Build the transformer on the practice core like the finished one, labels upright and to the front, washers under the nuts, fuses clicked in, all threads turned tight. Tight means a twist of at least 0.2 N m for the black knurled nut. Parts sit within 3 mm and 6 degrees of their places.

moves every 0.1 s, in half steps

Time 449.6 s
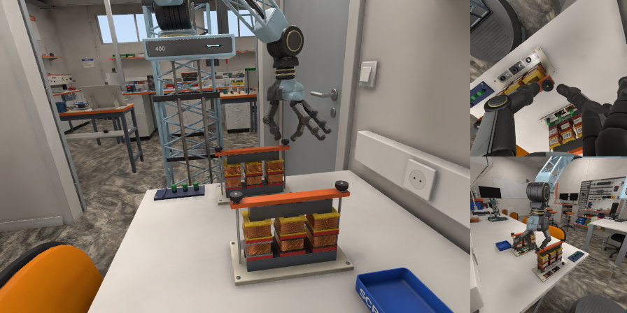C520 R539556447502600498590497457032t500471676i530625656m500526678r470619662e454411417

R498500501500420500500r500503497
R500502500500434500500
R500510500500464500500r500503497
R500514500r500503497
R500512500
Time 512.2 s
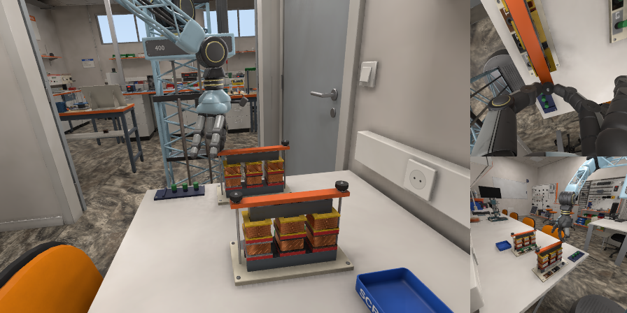C520 R483560441499600498471498404017t500477675i530620661m500518677r470617664e395418423

R500500500500542500500t500523491i500492506m500468484r500494504e484522501
R500498500500528500500i500492506r500496502
Rt500522491i500492505
Ri500492505r500502498
R500498500500502500500i500492505
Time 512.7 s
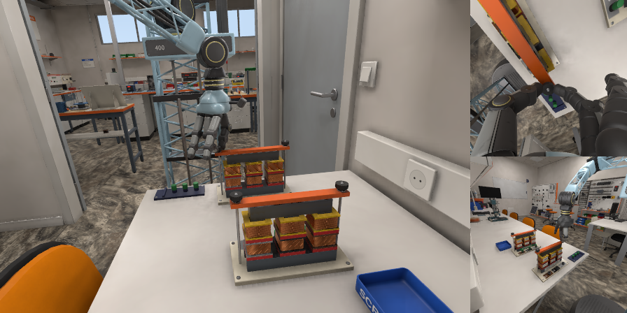C520 R483560441499600498453498412017t500478675i530608669m500518677r470604673e393421423

Rt500521491i500492505m500469485r500504497
Ri500492505
R500500500500516500500i500494503m500470486
R500500500500550500500t500520492e482524502
R499498498500576500500
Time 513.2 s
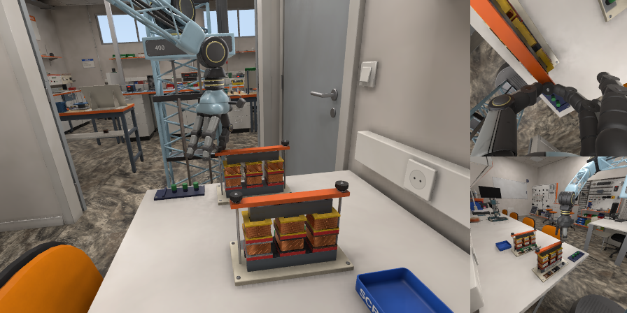C520 R483560441499600498440498420017t500478675i530598675m500518677r470602674e392423423

R497498499500560500500i500498501e477530506
R502500496498528501500
Ri500497501m500471486
hold
Rt500519492m500472487r500506497
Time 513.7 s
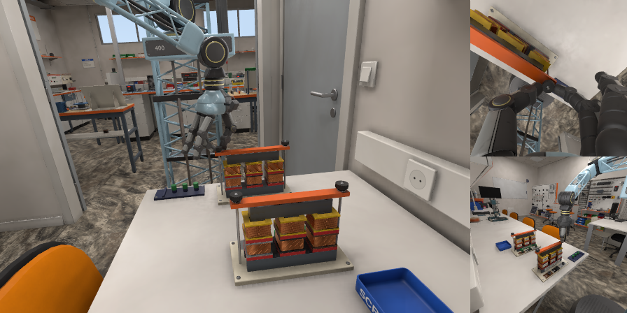C520 R482560442497600500422498437018t500477676i530595676m500518677r470602674e389426423

R504498492t500515494i500506497m500478490r500510494
Rt500505498i500517491m500492497r500515489
Rt500497500i500522487m500505500r500518486
Rt500495500i500520487m500508501
R504498495t500495500i500515488m500509501r500509492
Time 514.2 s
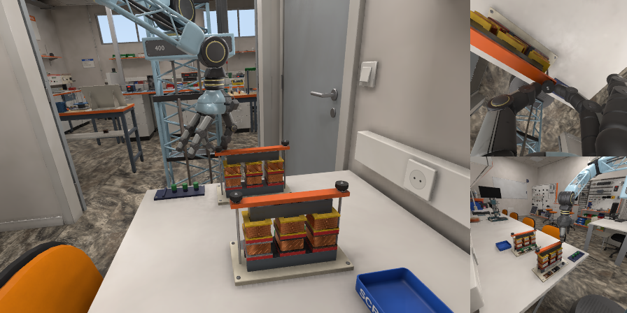C520 R482560441497600500422497438025t500474676i530615665m500522677r470620661e390426423

Rt500496500i500510492m500506501r500504496
R501500497499502498500t500498500m500502500
Rt500500501
Rt500501500m500499500
R500490500
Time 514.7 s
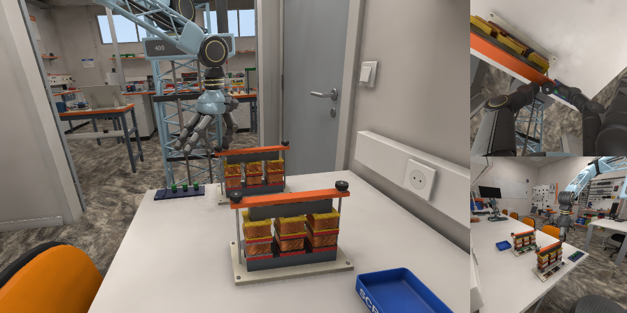C520 R482559441498600499421498439032t500471676i530625657m500527678r470624657e389426424

R498478501
R482468505501496502500
R456466511504494502500
R426486517508488504500e448466534
R403516521510484508500e437486536
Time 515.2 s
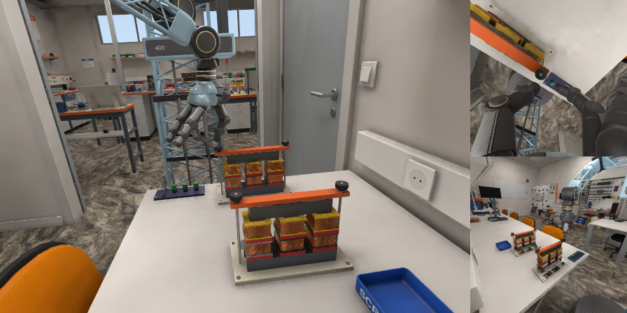C520 R474553443496600501424498435031t500471676i530625657m500526678r470624657e383418428

R397546520511480509500e444504529
R402564519512478511500e461516517
R410576521512478511500e480532506
R418584518512480511500e487540499
R428586516510482510500e500550493
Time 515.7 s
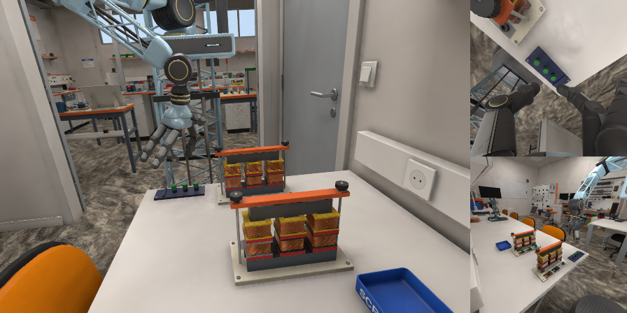C520 R448570448487599510438500422031t500471676i530625657m500526678r470624657e373424433

R439584513507484510500e503554491
R456570511506488508500e508550490
R473552507503492505500e509538492
R488530504501496504500e505526494
Re501512497
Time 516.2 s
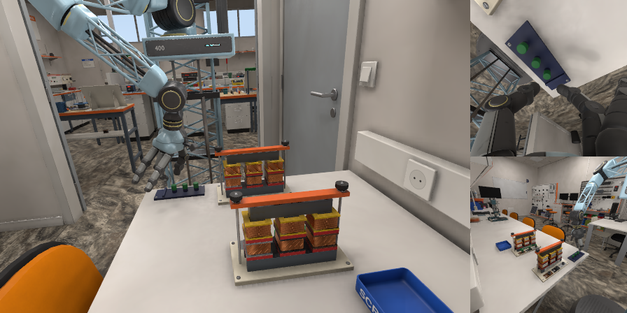C520 R438587451480597513446500416031t500471676i530625657m500526678r470624657e373435431

hold
hold
R499500498500500500500
hold
R500504500
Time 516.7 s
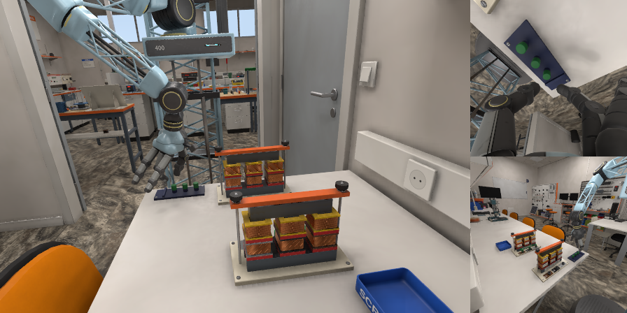C520 R437587451480597513446500416031t500471676i530625657m500526678r470624657e373435431

R504522502
R505538504500502500500
R504542502
R501536502
R500528500
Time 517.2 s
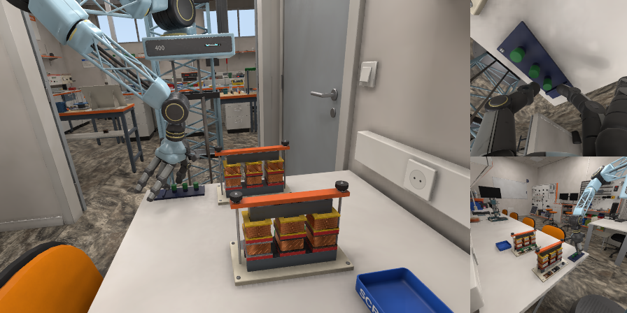C520 R438596451480597514445500416031t500471676i530625657m500526678r470624657e375443429

R501520502e498522501
R500510500
hold
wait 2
Rt500503500m500498500
Rt500505500m500495500
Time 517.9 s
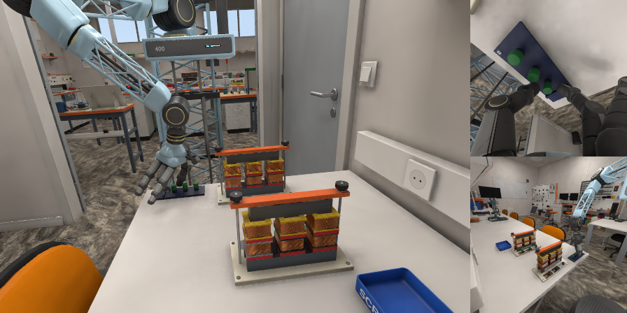C520 R438598451480597513445500416031t500472676i530625657m500526678r470624657e375445430

Rt500505500
Rt500505500m500495500
Rt500505500m500495500
Rt500505500m500495500
Rt500505500m500495500
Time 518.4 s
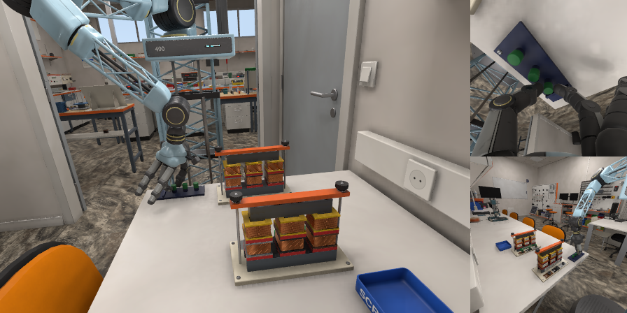C520 R438598451480597513445500416017t500479676i530625657m500519678r470624657e375445430

Rt500500499m500498500
Rt500508497i500498502m500487495r500498502
Rt500520491i500495505m500470485r500496504
Rt500530485i500493506m500456473r500493506
Rt500530485i500492507m500457473r500492506
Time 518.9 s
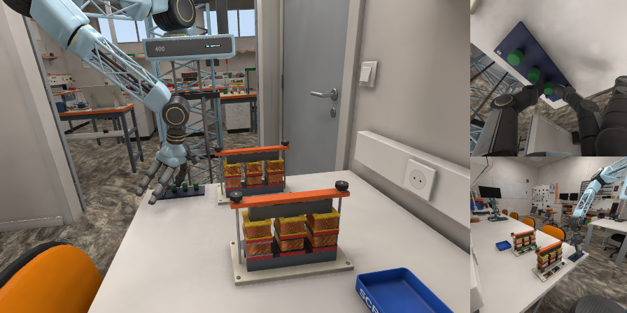C520 R438598451480597513445500416012t500481675i530621661m500516678r470621660e375445430

R500496500t500530485i500492506m500456473r500492506
R500482500i500492506r500492506
R502460499500494500500i500492506r500492505
R508432497500478500500t500529485i500492505r500492505e511436495
R520408494500458500500r500492505e533412487
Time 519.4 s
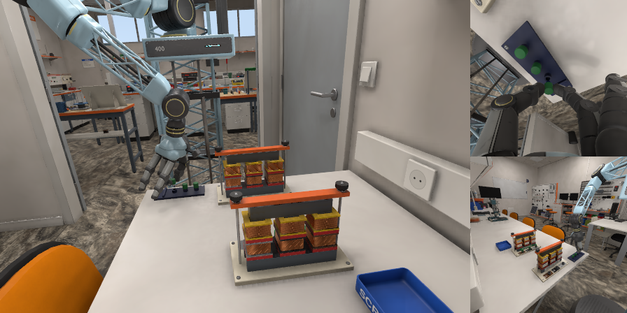C520 R439590451479597512451500413011t500482675i530609669m500516677r470609669e376438429

R541394486500438500500i500498501r500492505e562392477
R560394481500422500500i500496502r500492505e590384472
R576402479501414502500i500495503r500491504e607392472
R584412481501410502500e612402479
R589422485501408502500i500496502r500495502e610412487
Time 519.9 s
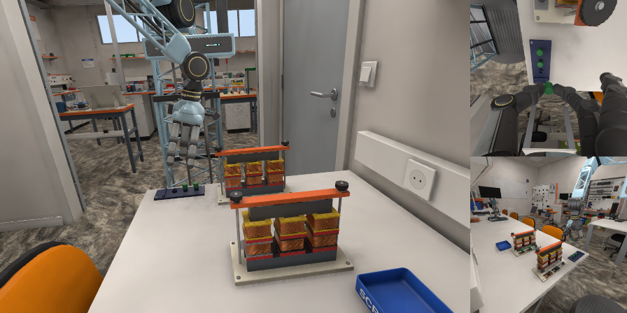C520 R455563446477597495519500402011t500482675i530602673m500516677r470596675e399410423

R591430491501408502500e601420496
R594438496500410500500e596428502
R598446501500410500500i500498501m500456472e591434505
R604452506502410499500e590444511
R610462514502410499500e590454511
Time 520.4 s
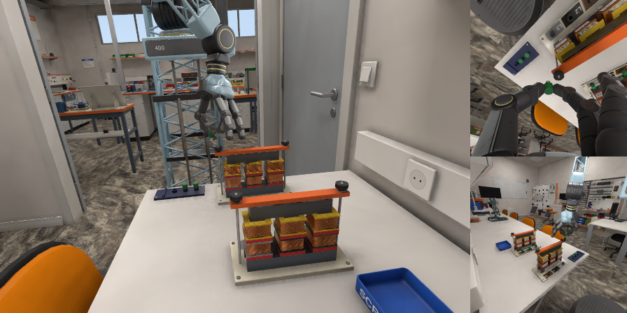C520 R481547445487597479586500449011t500482675i530599675m500516677r470595676e425391424

R615476523500410500500e594470506
R616494531500412500500e598492501
R613520541502420499500e596522492
R604548545501434497500e597554482
R586576543501460497500e592592471
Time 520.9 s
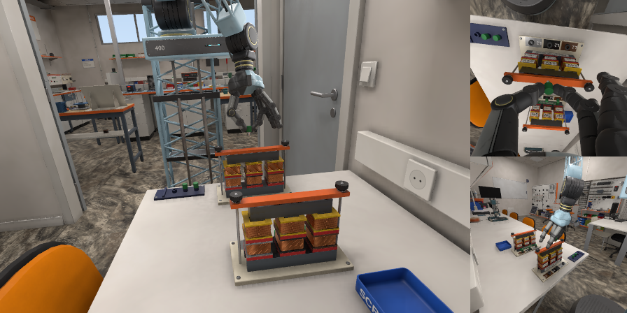C520 R511549454505597477598500522011t500482675i530598675m500516677r470595676e452392423

R565594538499482498500e582618468
R545606530e564630470
R530612523e549632476
R519616516e536630482
R511614512e525620487
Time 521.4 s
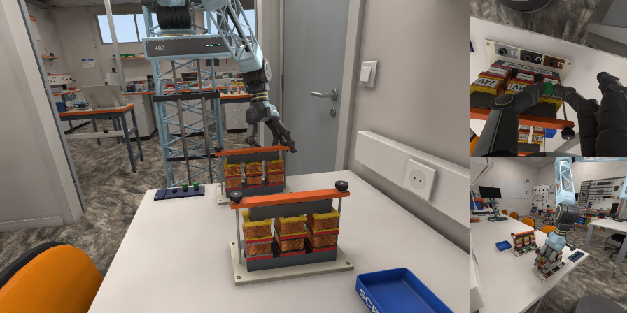C520 R523577461507597477595501530011t500482675i530598675m500516677r470595676e469424417

R505594507e514594493
R499566503e505566497
R498534501e502534499
Re497514499
hold
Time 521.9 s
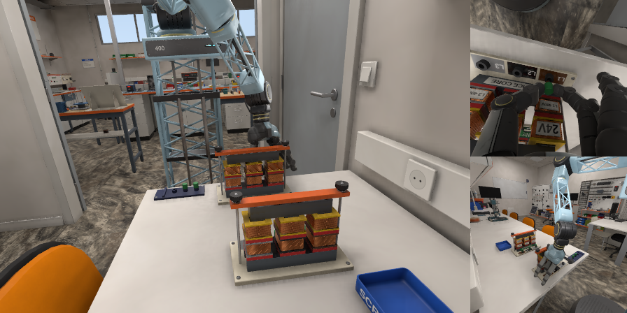C520 R524592462507597477595500530011t500482675i530598675m500516677r470595676e472440416

hold
hold
hold
R501508494517502503500
R503514491528502505500
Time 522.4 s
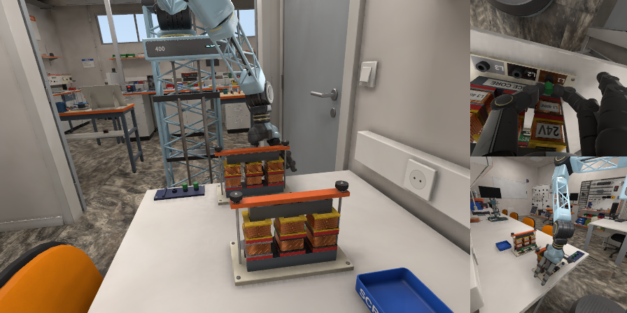C520 R524593461506598483596499529011t500482675i530598675m500516677r470595676e471439416

R505512489521502502500
R503508498
R500508500
R500510500
R498512501e496514498
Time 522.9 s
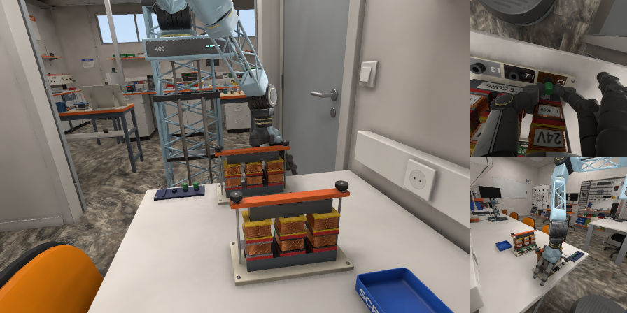C520 R525596461505599490596498529011t500482675i530598675m500516677r470595676e470437416

R498514501e496516498
R498516501e496518498
R498518501
R500520500
R500520500
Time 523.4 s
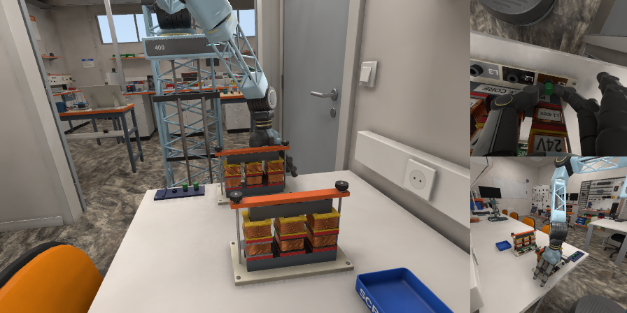C520 R525597461505599489596498528011t500482674i530598675m500516677r470595676e469440415

R499518498
hold
hold
R500520500
R502522499
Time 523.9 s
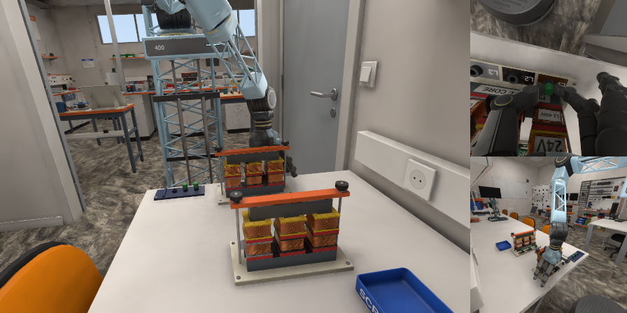C520 R524598461505599489596498529011t500482674i530598675m500516676r470595676e469440415

R501524497
R501526497i500499500m500456475
hold
hold
R501510497i500497501
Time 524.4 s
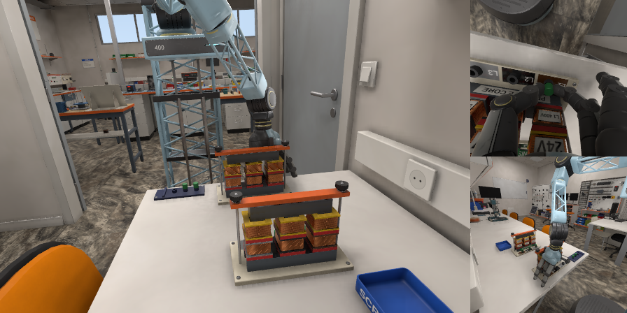C520 R524598461506599489596498529011t500482674i530597675m500516676r470595676e470440416

R501498497
R501498497
Re497502499
hold
hold
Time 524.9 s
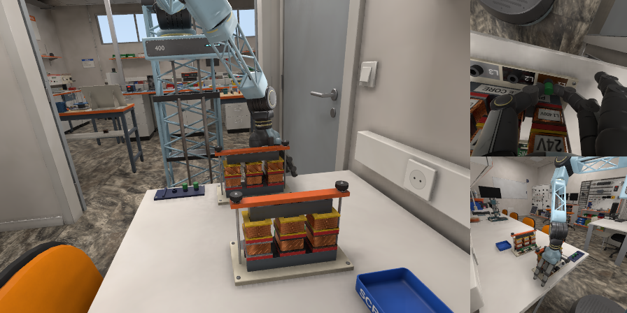C520 R524597461505599490596498529011t500482674i530594676m500516677r470595676e469440415

R501498497
hold
R499496498
hold
hold
R500506500
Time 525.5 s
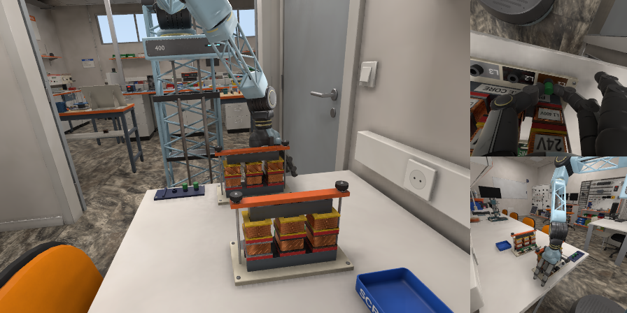C520 R524597461505599490596498529011t500482674i530594676m500516677r470595676e469439415

R500516500
R500522500
R499526498
R499530498
R501532497
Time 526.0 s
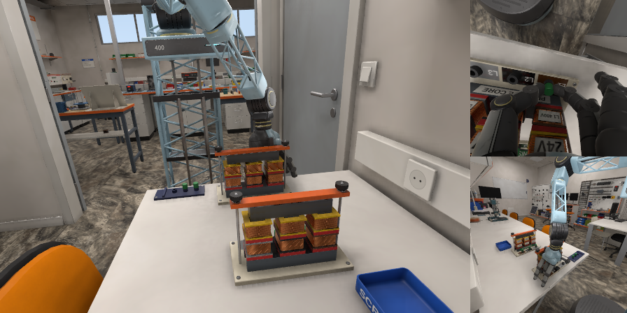C520 R524598461506599489596498529011t500482674i530594676m500516676r470595676e470440416

R501532497
hold
hold
R501512497
R501496497e497496499
R501496497
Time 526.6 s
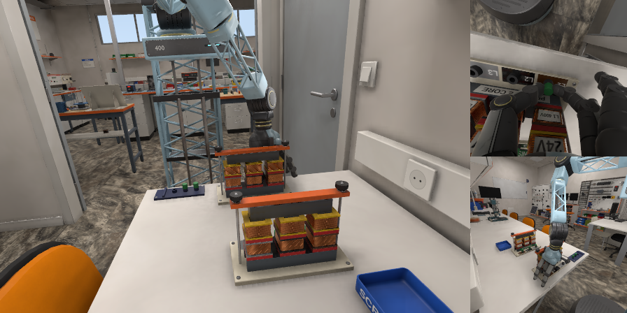C520 R525598461505599489596498529011t500481674i530594676m500516677r470595676e470440416

hold
R499498498
hold
hold
R499494498
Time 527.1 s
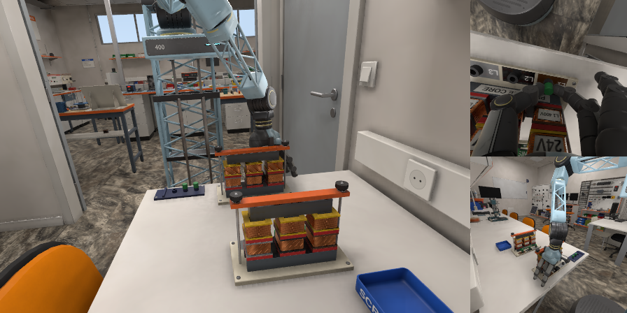C520 R525597461505599490596498529011t500481675i530594676m500516677r470595676e469440415

R499492498
hold
Rm500456473
hold
hold
R500504500
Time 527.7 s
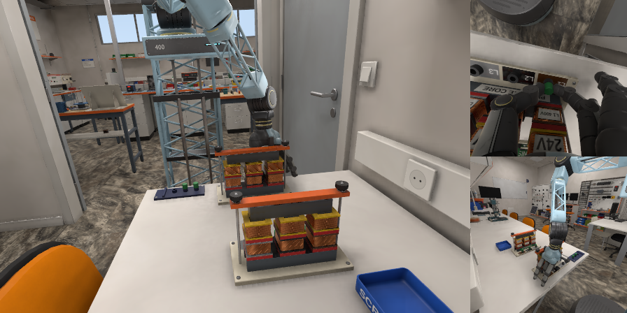C520 R525597461505599490596498528011t500482675i530594676m500516677r470595676e469439415

R500512500
R499520498
R499526498e499524498
R499528498e499524498
Re502522499
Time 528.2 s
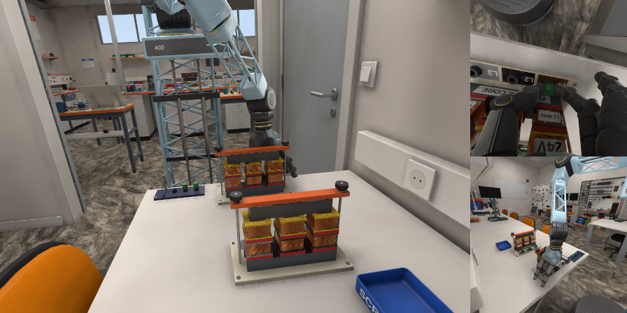C520 R524598461506599489596498529011t500482674i530594676m500516676r470595676e469440415

hold
R501522497
R501514497
R501506497
R501504497
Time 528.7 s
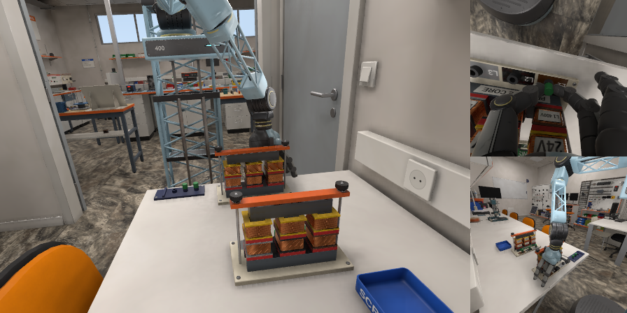C520 R524598461505599489596498529011t500482674i530594676m500516676r470595676e470440416

R501502497
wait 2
R501502497t500515494m500476490
Rt500501500m500499500
Rt500499500m500500501
R501502497m500501500
Rt500500499
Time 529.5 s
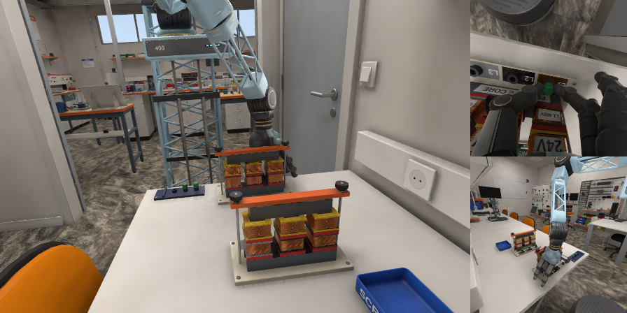C520 R524598461505599490596498529016t500479675i530594676m500518678r470595676e470439416

Rt500499499m500500499
Rt500495499i500502499m500504499r500502499
R498494501t500493500i500515492m500507500r500515492e494500499
R498480501t500493501i500517491m500508501r500520489e492486498
R498456501503504501500t500496501i500517490m500505501r500517490e491464501
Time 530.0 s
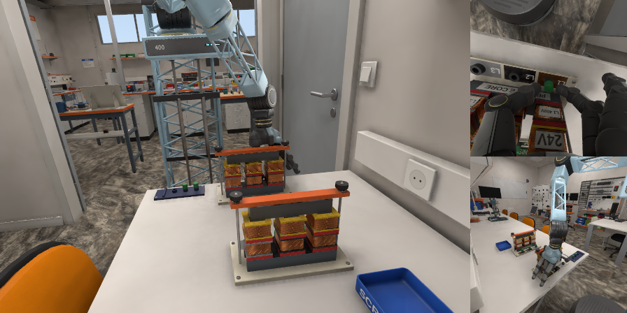C520 R524595461505599490596498528029t500473675i530608669m500525677r470610668e469438415

R500428500503512501500t500498501i500516489m500502501r500514490e487434502
R497404499506524501500i500514490r500512491e476414504
R492386498508534502500i500510492e461398507
R486376497511542502500r500506495e444390510
R481372496513548501500i500502498e431388516
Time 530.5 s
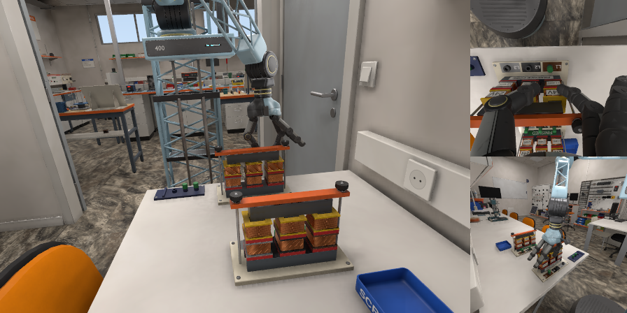C520 R522567461502600495600498500031t500472675i530621660m500526678r470624658e460415417

R471376496513552501500i500504496e416390519
R458380495514554500500e402394527
R444390493516554499500e387402534
R433408491515552497500i500503497e379414540
R423426490512552496500e374430543
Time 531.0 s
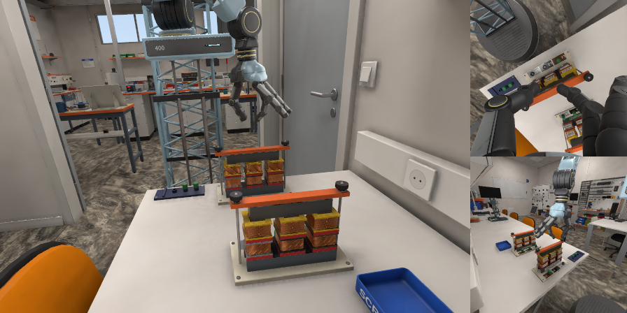C520 R509538459505600505589498454031t500472675i530621660m500526678r470625657e434388425

R413454490511550495500
R403480489511550495500
R394508488512550492500i500503497
R392534487510554490500
R394558488509556489500
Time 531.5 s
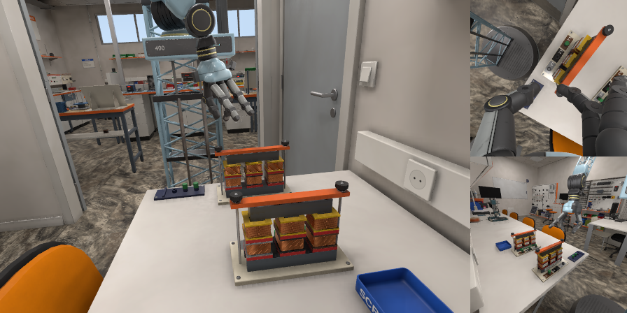C520 R483539456516598510557499418031t500472675i530620661m500526678r470625657e401382435

R403574489508556490500i500503497e392552516
R411582491505556489500e410560514
R419586492503552491500i500503497e410576514
R425588493502548489500i500503497e395594521
R427596492502546489500i500503497e385614533
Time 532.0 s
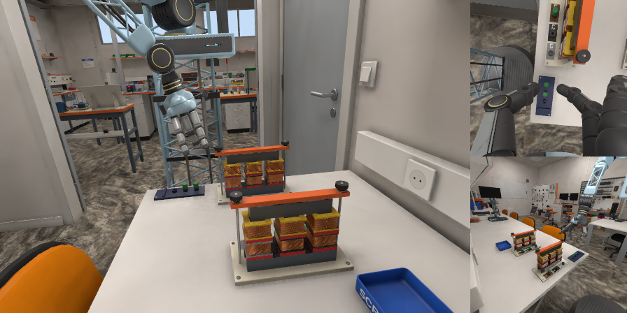C520 R461561454530595504513500401031t500472675i530617663m500526678r470625657e374400439

R431602494500546490500i500503497e383626545
R438604494499544491500e398626549
R448596495497538492500i500505496e416612548
R463576496498528494500
R477552499498518497500
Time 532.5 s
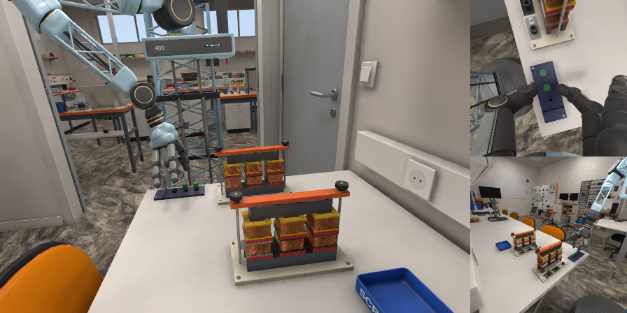C520 R447585452537593493480501402031t500472675i530620662m500526678r470625657e350430451

R489526498i500505496
Ri500504496
hold
Ri500504496
R501502502i500503497
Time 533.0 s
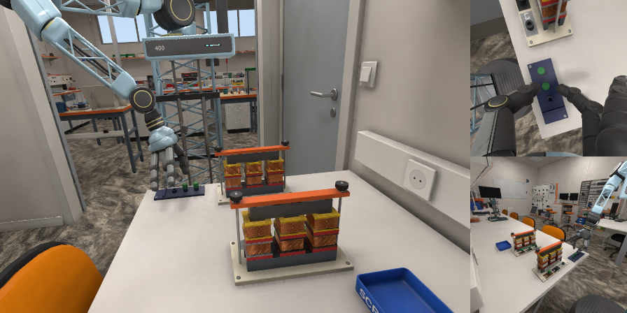C520 R446587452536593492478500402031t500472675i530621661m500526678r470625657e346435454

R502520506500502500500
R503536508
R502542506i500503497
R501538502
R500530500i500503497
